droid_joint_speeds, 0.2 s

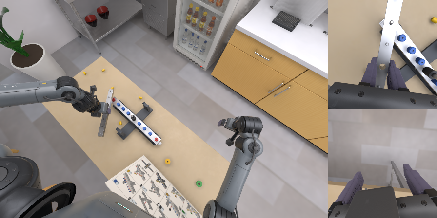R joints 9 -2 1 98 -21 -95 20, 519 -214 964, 21 0 -98, 0 -100 0, 94. L joints 46 88 -82 124 -53 -28 -40, 305 430 974, 16 7 -99, 38 -93 0, 26. Torso joints 579. Base. Head 26 69. Camera 210 25 1686, 33 16 -93, 44 -90 0

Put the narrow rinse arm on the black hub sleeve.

[0.00, 0.00, 0.00, 0.00, 0.00, 0.00, 0.00, 0.00, 0.18, -0.38, 0.22, 0.29, -0.58, -0.09, -0.28, 1.00, 0.000, 0.000, 0.000, 0.00, 0.00, 0.00]
